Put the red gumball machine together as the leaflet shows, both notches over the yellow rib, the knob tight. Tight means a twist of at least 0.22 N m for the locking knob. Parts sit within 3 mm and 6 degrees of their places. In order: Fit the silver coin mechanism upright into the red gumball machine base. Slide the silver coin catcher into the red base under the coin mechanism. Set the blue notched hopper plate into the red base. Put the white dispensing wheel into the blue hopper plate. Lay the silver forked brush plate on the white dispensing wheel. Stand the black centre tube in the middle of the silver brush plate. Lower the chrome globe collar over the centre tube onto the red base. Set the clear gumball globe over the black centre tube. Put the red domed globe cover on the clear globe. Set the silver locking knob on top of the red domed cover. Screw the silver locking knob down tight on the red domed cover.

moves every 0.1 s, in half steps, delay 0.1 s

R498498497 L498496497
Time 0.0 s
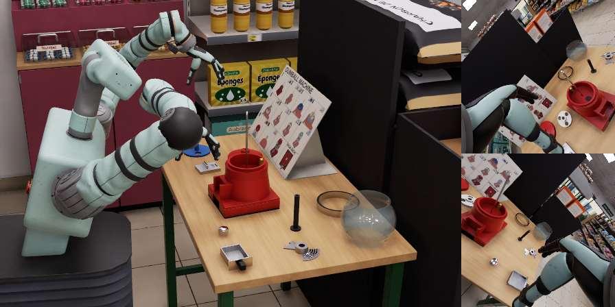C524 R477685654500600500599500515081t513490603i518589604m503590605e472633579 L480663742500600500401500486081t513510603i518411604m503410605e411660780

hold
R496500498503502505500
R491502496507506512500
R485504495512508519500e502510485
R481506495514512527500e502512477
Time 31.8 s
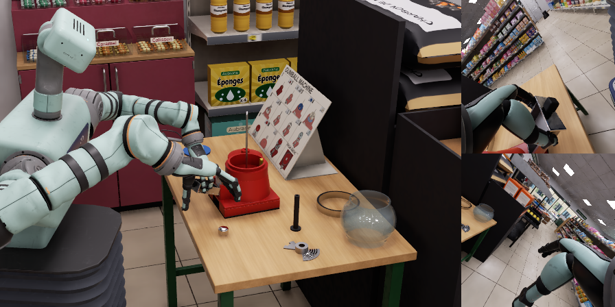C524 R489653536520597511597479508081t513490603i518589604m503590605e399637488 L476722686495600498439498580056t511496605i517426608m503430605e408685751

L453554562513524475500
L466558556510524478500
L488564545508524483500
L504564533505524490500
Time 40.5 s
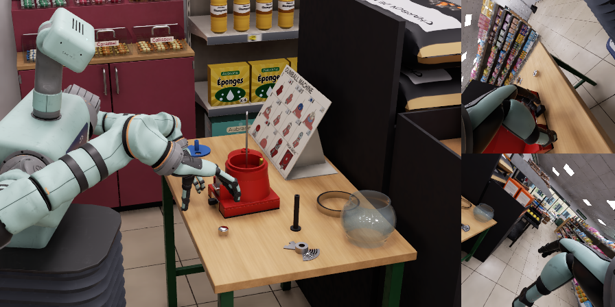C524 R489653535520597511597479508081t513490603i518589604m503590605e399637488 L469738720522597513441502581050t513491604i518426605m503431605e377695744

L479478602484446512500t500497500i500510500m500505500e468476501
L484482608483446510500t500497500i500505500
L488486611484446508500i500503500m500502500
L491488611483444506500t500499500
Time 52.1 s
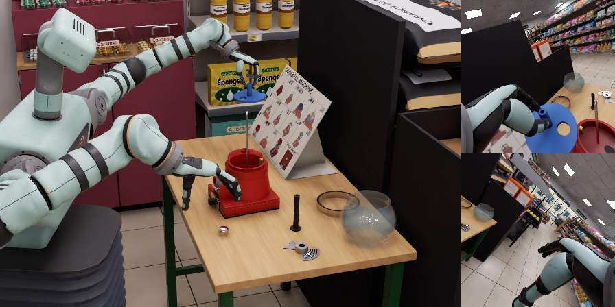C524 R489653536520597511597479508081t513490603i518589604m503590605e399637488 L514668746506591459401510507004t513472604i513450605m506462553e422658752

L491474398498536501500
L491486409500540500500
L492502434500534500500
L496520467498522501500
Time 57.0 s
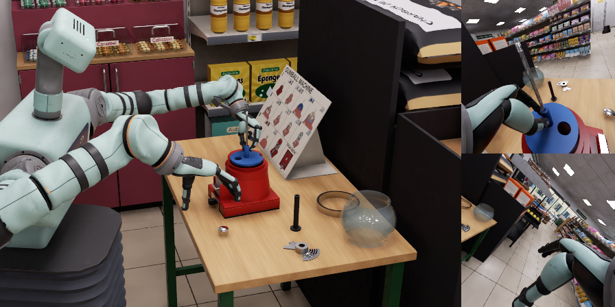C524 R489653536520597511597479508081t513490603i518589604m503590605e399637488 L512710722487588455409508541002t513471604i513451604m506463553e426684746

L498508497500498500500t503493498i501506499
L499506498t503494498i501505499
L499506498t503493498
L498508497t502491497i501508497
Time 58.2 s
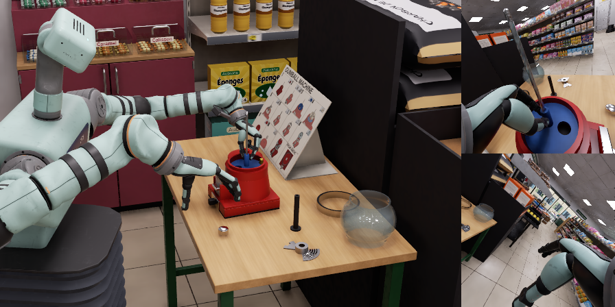C524 R489653536520597511597479508081t513490603i518589604m503590605e399637488 L512717722487588454408507539002t513471604i513451605m506463553e425688745

L498508497
L498510497
L498510497
hold
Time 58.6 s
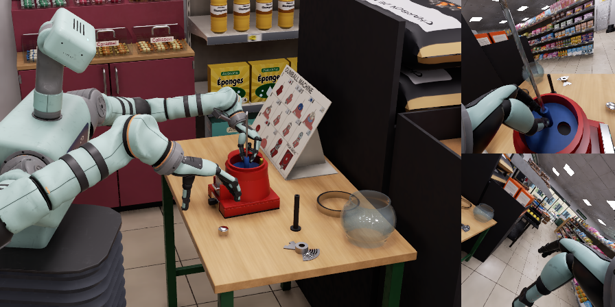C524 R489653536520597511597479508081t513490603i518589604m503590605e399637488 L512720722487588454408507539002t513471604i513451605m506463553e425689745

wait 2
Lt502495499i501504499
L499496498t500499500i500501500
L497494499t500501500i500499500
L498490501t500501500i500498500
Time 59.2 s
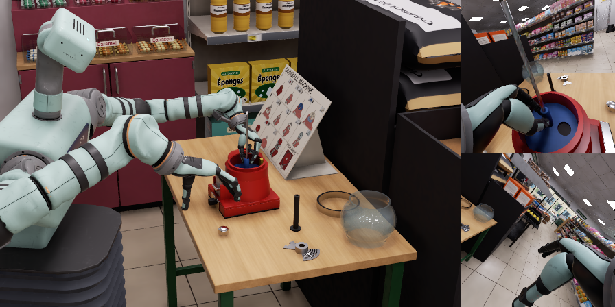C524 R489653536520597511597479508081t513490603i518589604m503590605e399637488 L512720722487588454408507539003t513472604i513451605m506463553e425690744

L501476509t501502500i500498500
L503460520t501502500i500497500
L501452537502492499500t500507500i499492500m500500502
L499456552504482500500t500512500i500488500m500500504
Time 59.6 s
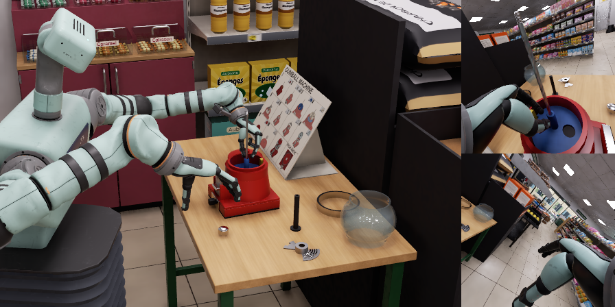C524 R489653536520597511597479508081t513490603i518589604m503590605e399637488 L513716724487588454408507539006t513474604i513448605m506463553e426687745

L493474572507476500500i500490500m499500506
L489494589509472499500t500507500
L487518593509468499500i500497500m500500505
L487542586507468500500m500501504
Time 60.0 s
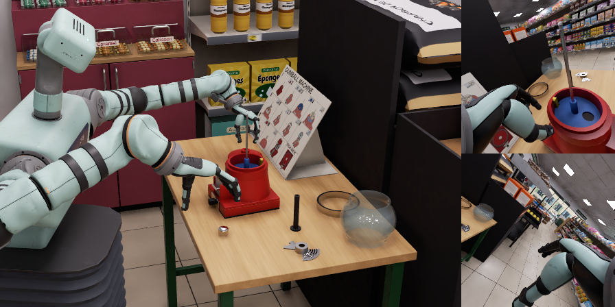C524 R489653536520597511597479508081t513490603i518589604m503590605e399637488 L512711742497590457402506520023t513485604i513437605m505463559e422681749

L489560577507470503500
L494570570505470504500
L499576559503470505500
L503578547504470507500
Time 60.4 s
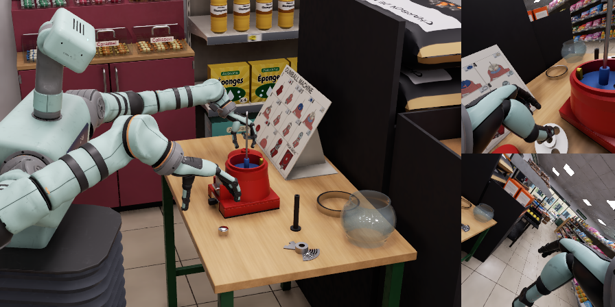C524 R489653536520597511597479508081t513490603i518589604m503590605e399637488 L511725759504591460400503498024t513486604i513435605m505464562e419685748

L503566528505474504500
L502548511506480501500
L500524500
L499506498503496501500
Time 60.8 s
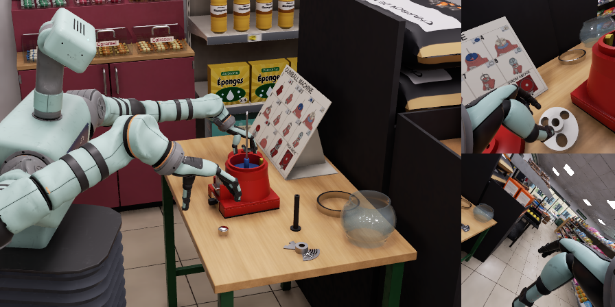C524 R489653536520597511597479508081t513490603i518589604m503590605e399637488 L512739765508593463402500481024t513486604i513435605m505464562e421690746

hold
hold
L499510494t500503500i500497500
L500524488
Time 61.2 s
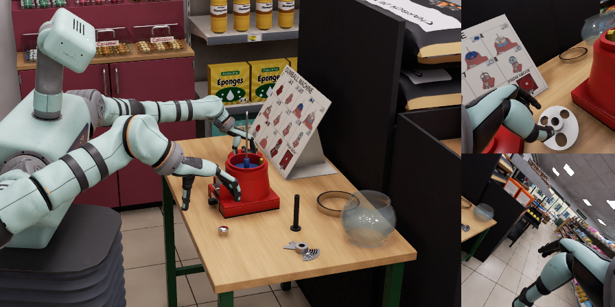C524 R489653536520597511597479508081t513490603i518589604m503590605e399637488 L512739764508593464402500480024t513486604i513435605m505464562e420691746

L502530487t500503500
L502528487498500501500
L502524487
L500518488
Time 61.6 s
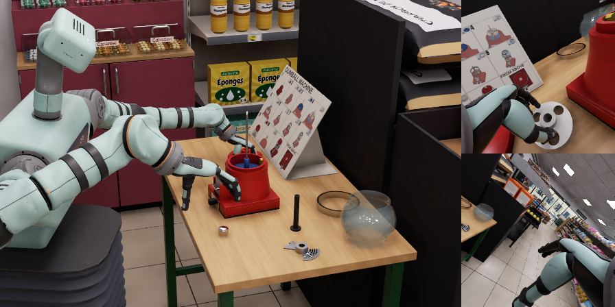C524 R489653536520597511597479508081t513490603i518589604m503590605e399637488 L513746762507593463402500480028t513489604i513433605m505464562e422694744

L499508494
hold
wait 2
Lt500494500i500505500
hold
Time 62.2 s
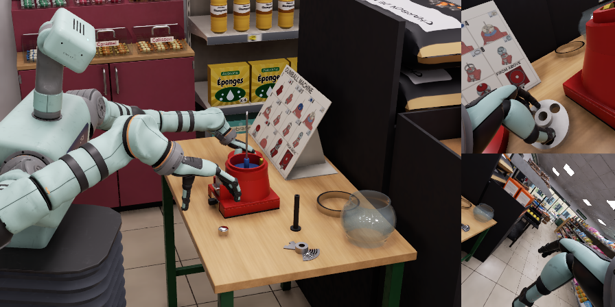C524 R489653536520597511597479508081t513490603i518589604m503590605e399637488 L513749761507593463402500480028t513489604i513433605m505464562e422695743

Li500505500
Lt500496500i500504500
Lt500496500i500504500
Li500504500
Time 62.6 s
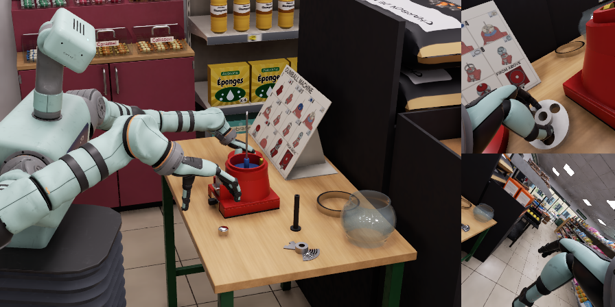C524 R489653536520597511597479508081t513490603i518589604m503590605e399637488 L513749761507593463402500480020t513483604i513438605m505464562e422695743

Lt500496500i500504500
Lt500496500i500499500
Lt500498499i500503499
Lt500494499i500507499m500500498
Lt500491498i501512498m500500497
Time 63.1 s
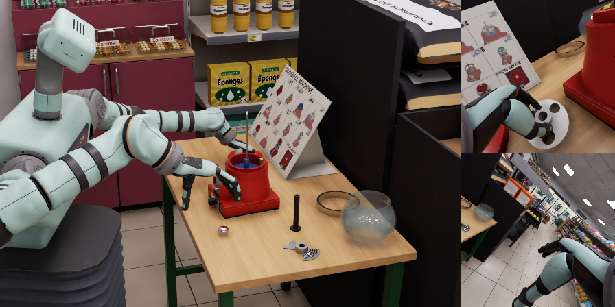C524 R489653536520597511597479508081t513490603i518589604m503590605e399637488 L513749761507593463402500480016t513480605i513440605m505464562e422695743

hold
L497486499t501489497i502511497m500500497
L497468499i501511497m500500497
L499444498500496500500
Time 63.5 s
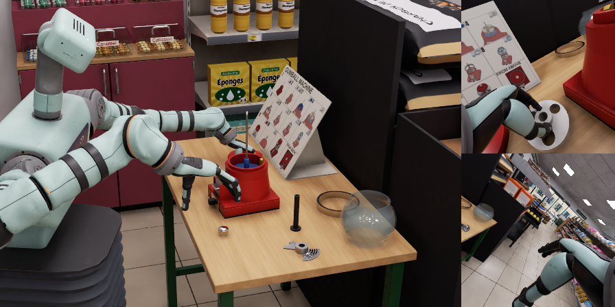C524 R489653536520597511597479508081t513490603i518589604m503590605e399637488 L513748761507593463402500480014t513480604i513442605m505464559e422695743

L501420494500494500500t501489498m500500497
L502404492500492500500
L504396488498490501500
L505394485498490501500m500499498
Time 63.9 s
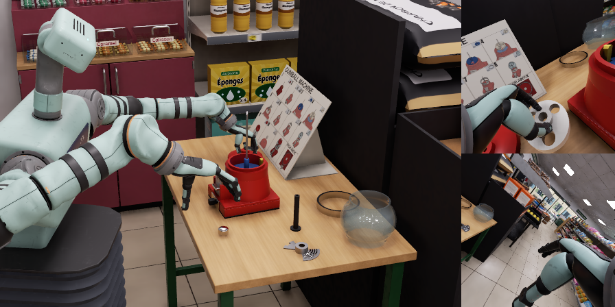C524 R489653536520597511597479508081t513490603i518589604m503590605e399637488 L514732760509593464403500476014t513480604i512442605m505464555e418687748

L507394484499492503500
L507394481499492503500
L508394479498492501500
L506394475498492501500
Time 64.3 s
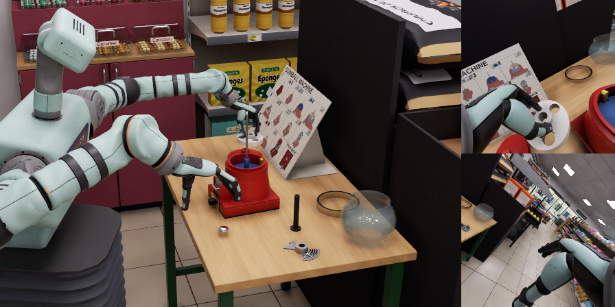C524 R489653536520597511597479508081t513490603i518589604m503590605e399637488 L515710757510593464405498469015t513480604i512442605m505463553e417672752

L503396470500492500500
L501398464501494497500
L501398460501494497500
L497404450499492498500
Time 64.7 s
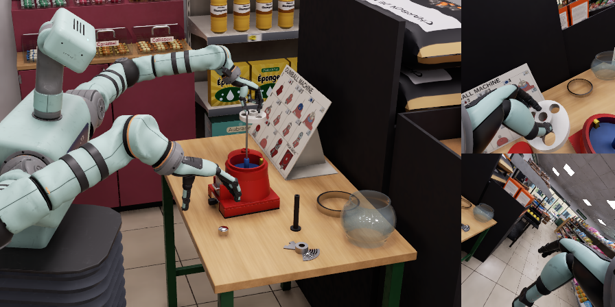C524 R489653536520597511597479508081t513490603i518589604m503590605e399637488 L517691751512593465407498463015t513480604i512442605m505463553e417658753

L491412440499490498500
L484426428501488497500
L476442416501486497500
L473464414500482500500
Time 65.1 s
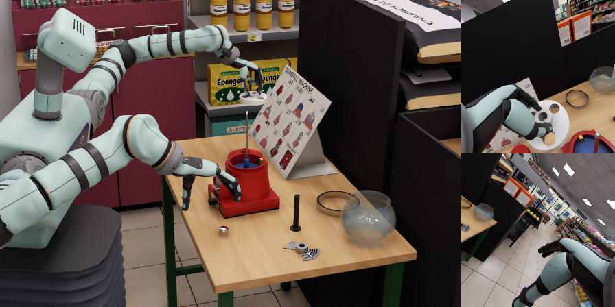C524 R489653536520597511597479508081t513490603i518589604m503590605e399637488 L516669738516593466410500455015t513480604i512442605m505463553e415643751

L472484421500480500500
L479504443499484498500
L487522475497492499500
L494522494498498501500
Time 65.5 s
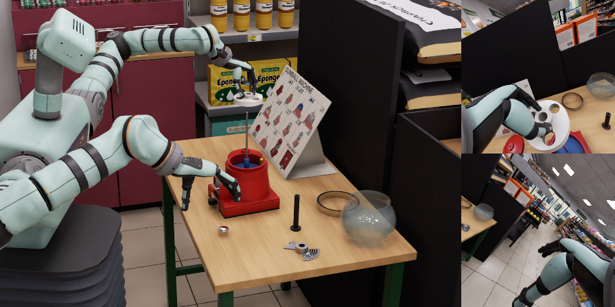C524 R489653535520597511597479508081t513490603i518589604m503590605e399637488 L512666721522593470417501444015t513480604i512442605m505463553e414638750

L496510500
hold
hold
hold
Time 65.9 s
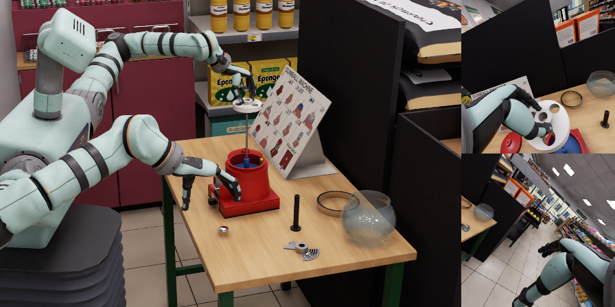C524 R489653536520597511597479508081t513490603i518589604m503590605e399637488 L511669720522593469418500443015t513480604i512442605m505463553e414639750

Lt500489497m500499499
hold
hold
L496496500
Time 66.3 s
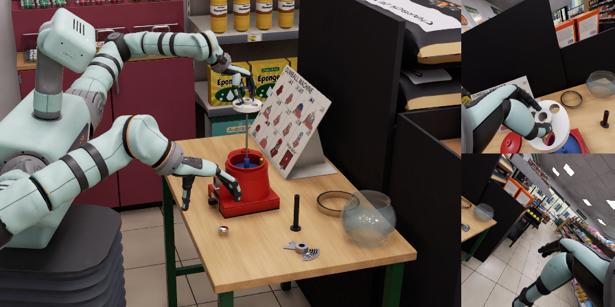C524 R489653535520597511597479508081t513490603i518589604m503590605e399637488 L511669720522593469418500443015t513480604i512442605m505462553e414639750

hold
hold
L496508500500502500500
L496518500497506499500
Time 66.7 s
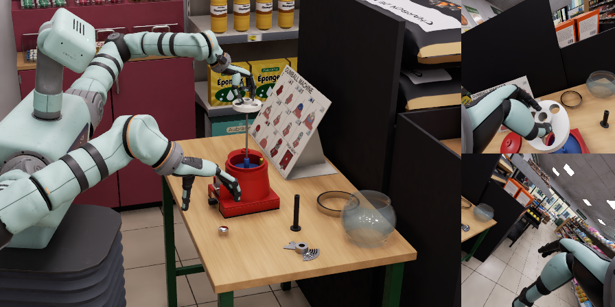C524 R489653536520597511597479508081t513490603i518589604m503590605e399637488 L511669720521593469418500443015t512480604i512442605m505462552e414639750

L498524501
L498532501
L496550500
L496568500
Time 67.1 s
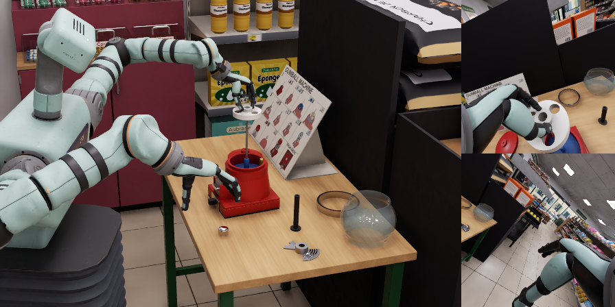C524 R489653536520597511597479508081t513490603i518589604m503590605e399637488 L511677720521592468416500445015t512480604i512442605m505462552e414643751

L497576499e503526505
L496582500e508538505
L496584500e506548506
L496580500e506560506
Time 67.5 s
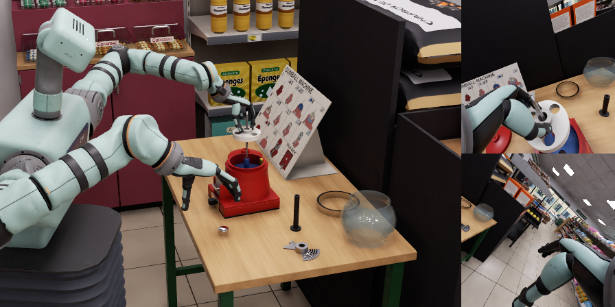C524 R489653536520597511597479508081t513490603i518589604m503590605e399637488 L511695720521592468416500445015t512480604i512442605m505462552e414649753

L497564499
L497546499
L497522499
hold
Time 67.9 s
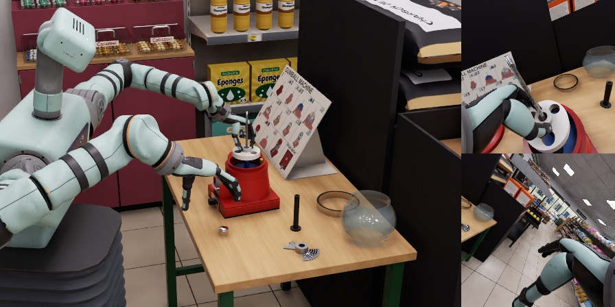C524 R489653536520597511597479508081t513490603i518589604m503590605e399637488 L511708720521592467416499445015t512480604i512442605m505462552e414660753

hold
hold
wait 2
L497502499
L497506499502500499500
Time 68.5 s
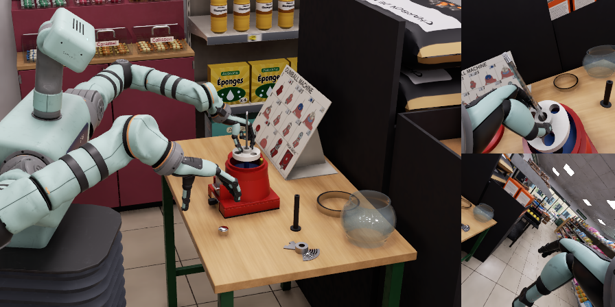C524 R489653536520597511597479508081t513490603i518589604m503590605e399637488 L511709720521592468416500445015t512480604i512442605m505462552e415661753

L498508501
L498508501
L497508499
L497506499
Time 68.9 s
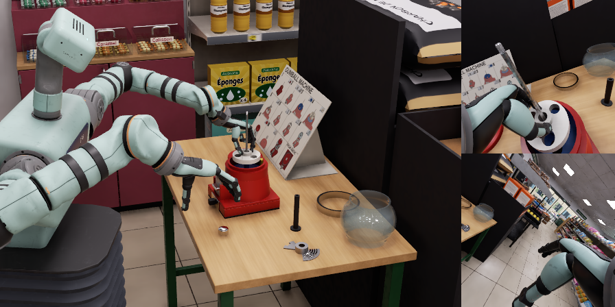C524 R489653536520597511597479508081t513490603i518589604m503590605e399637488 L511711720521592468416500445015t512480604i512442605m505462552e415663753

L497506499
L498508501
L498508501
L496508500
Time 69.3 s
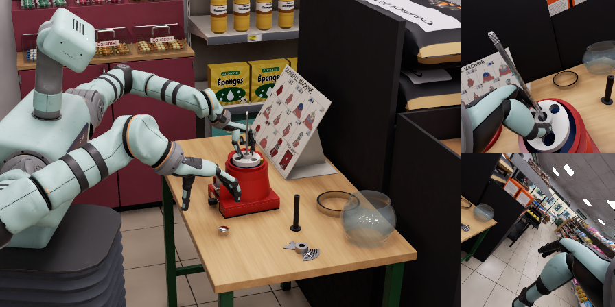C524 R489653536520597511597479508081t513490603i518589604m503590605e399637488 L511714720521592468416500445015t512480604i512442605m505462552e415665753

L496508500
L497508499
L497508499
L498508501
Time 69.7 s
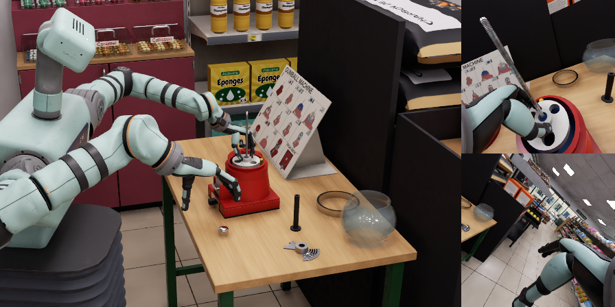C524 R489653536520597511597479508081t513490603i518589604m503590605e399637488 L511716720521592468416500445015t512480604i512442605m505462552e414667753

L498506501
L497506499
L497508499
L497508499
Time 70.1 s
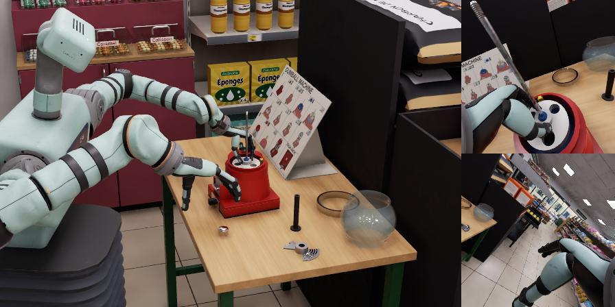C524 R489653536520597511597479508081t513490603i518589604m503590605e399637488 L511719720521592468416500445015t512480604i512442605m505462552e414669753

L497508499
L497506499
hold
hold
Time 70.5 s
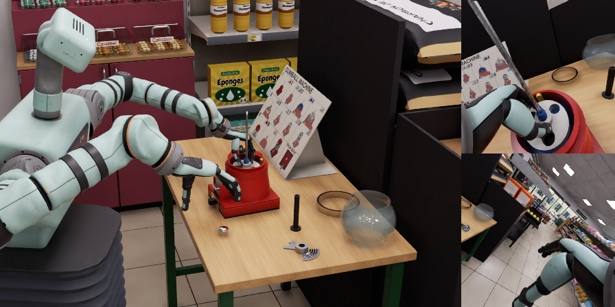C524 R489653536520597511597479508081t513490603i518589604m503590605e399637488 L511721720521592468416500445015t512480604i512442605m505462552e414671753

Lt500490498i502509498
L498494501t500496499i501504499
Lt500501500i500499500
L497490502
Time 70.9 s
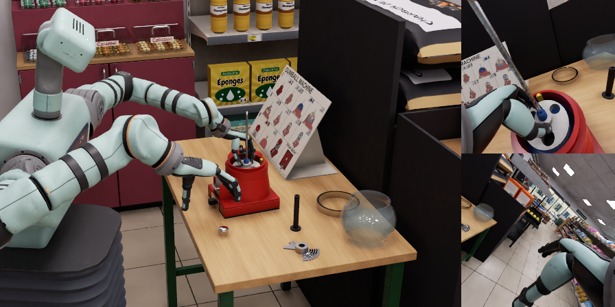C524 R489653536520597511597479508081t513490603i518589604m503590605e399637488 L511720721521592468416500445016t512480604i513442605m505462552e414671753

L491474508t500502500i499499500
L488454515t500502500i500498500
L484438519500498500500t500506500i500494500m500501503
L479428523499496498500t500510500i500489500m500500505
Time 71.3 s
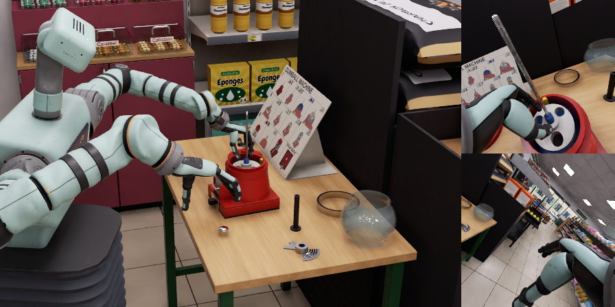C524 R489653536520597511597479508081t513490603i518589604m503590605e399637488 L510714723521592468417500445019t512482604i512440605m505462552e413665754

L475424517497496495500i500491500m500500505e468450501
L470426509493496493500t501506500m500500505e455500504
L459434495485498483500m500501504
L450448479480500472500m500501504
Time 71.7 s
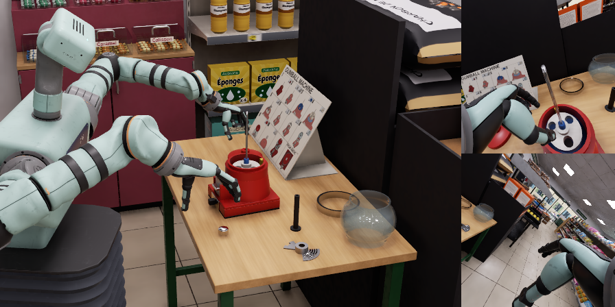C524 R489653535520597511597479508081t513490603i518589604m503590605e399637488 L505700726526591466418502443032t512491604i512430605m505462558e405656755

L445480461475504464500
L451514439472508458500
L473534422479506461500m500500501
L500544413488500470500e501636448
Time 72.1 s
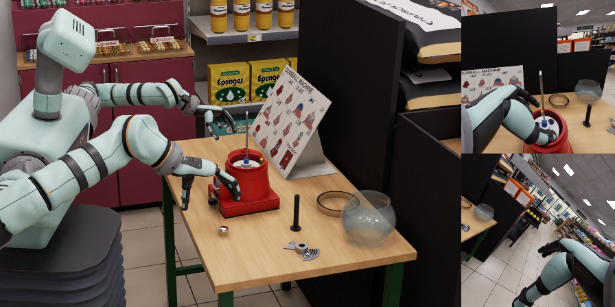C524 R489653536520597511597479508081t513490603i518589604m503590605e399638488 L495695717546574451418513443033t513492604i512430605m505463562e388679753

L528546412501494483500e546630441
L545544416509488492500
L556540423516482499500
L562536429522478505500
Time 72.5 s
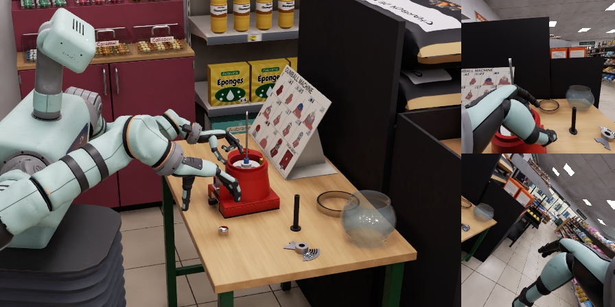C524 R489653535520597511597479508081t513490603i518589604m503590605e399638488 L502707697559567455425525439033t513492604i512430605m505463562e396706740

L566534431522476510500
L567534433522476512500
L567536433518474515500
L567538433515472517500
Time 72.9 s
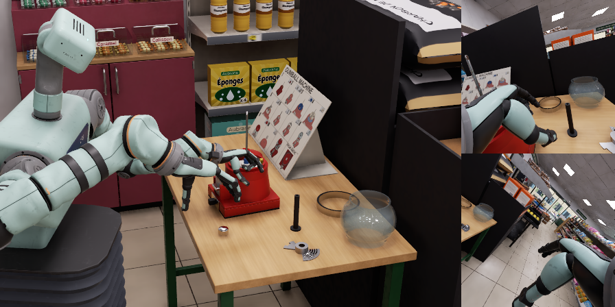C524 R489653535520597511597479508081t513490603i518589604m503590605e399637488 L518715682560577478435531431033t513492604i512430605m505463562e420721720

L564540432510468520500e587510378
L561544432504466521500
L557548432493464523500
L551550431484462524500e569466387
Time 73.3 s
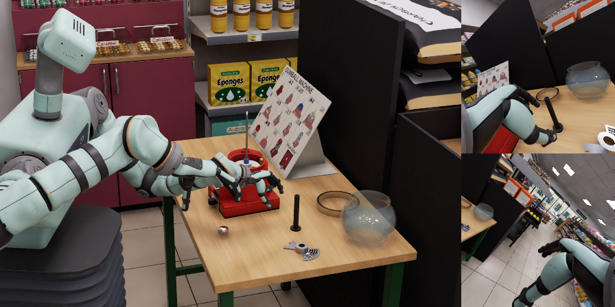C524 R489653535520597511597479508081t513490603i518589604m503590605e399637488 L532725667551586496449526418033t513492604i512430605m505463562e439724693

L546554434476460522500e565452399
L543556443472458520500e554446405
L530550458478466514500e543448429
L520540476485474507500e531460455
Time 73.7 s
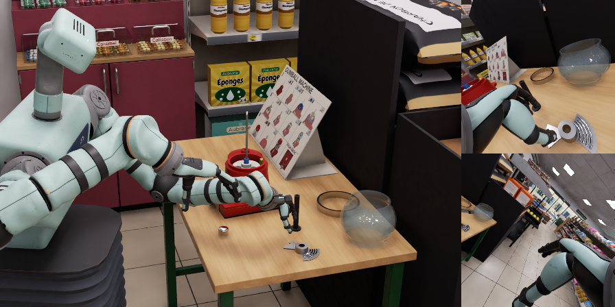C524 R489653535520597511597479508081t513490603i518589604m503590605e399637488 L542737652538592495473506404033t513492604i512430605m505463562e453715669

L507522493490484504500e518476480
L499508503e507492496
hold
hold
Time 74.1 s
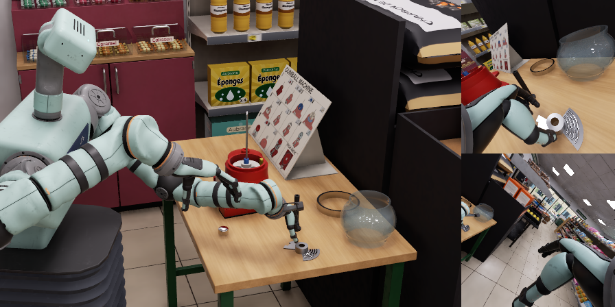C524 R489653535520597511597479508081t513490603i518589604m503590605e399637488 L544741650537593494482500402033t513492604i512430605m505463562e457709663

hold
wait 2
L499498503
hold
L498496504
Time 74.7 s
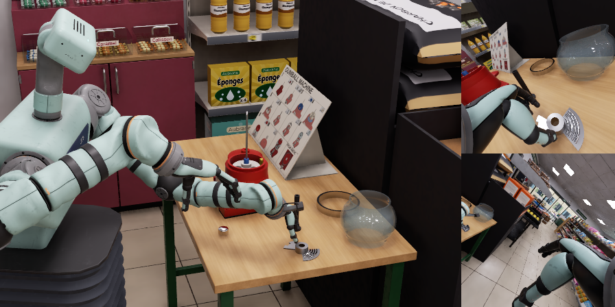C524 R489653535520597511597479508081t513490603i518589604m503590605e399637488 L544742650537593493482500402033t513492604i512430605m505463562e457709663

hold
hold
L503512501t500499500
L509526499
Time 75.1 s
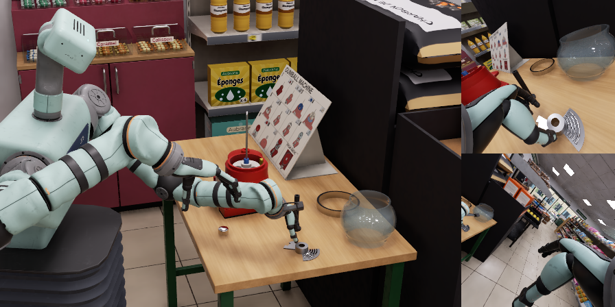C524 R489653535520597511597479508081t513490603i518589604m503590605e399637488 L544741650537593493482500402033t513492604i512430605m505463562e457710664

L511530498499502498500
L509528499
L507524500
L506518499
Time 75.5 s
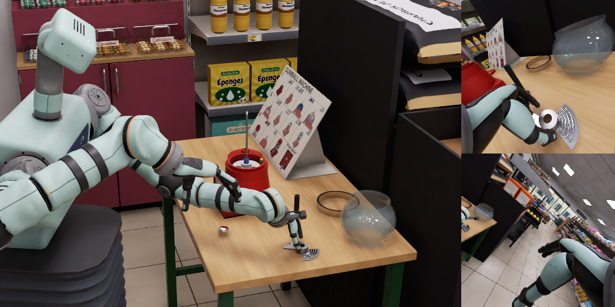C524 R489653535520597511597479508081t513490603i518589604m503590605e399637488 L546747650537593493481500402033t513492604i512430605m505463562e458708663

L502508499
L498500501
hold
hold
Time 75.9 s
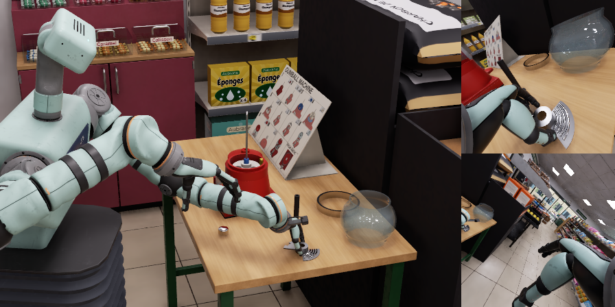C524 R489653535520597511597479508081t513490603i518589604m503590605e399637488 L548751649537593493481500402033t513492604i512430605m505463562e460706663

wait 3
L498494501
hold
L497496502
hold
